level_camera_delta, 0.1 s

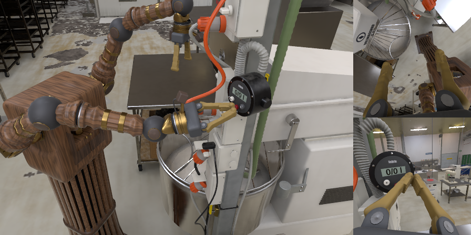R 144 386 579, 96 -26 6, 14 33 -93, 0. L 21 410 947, 0 100 0, -45 0 -89, 100. Camera 1152, 0 58 82, 100 0 0

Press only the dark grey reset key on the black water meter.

R518501511500500499501 L500500500500500500500
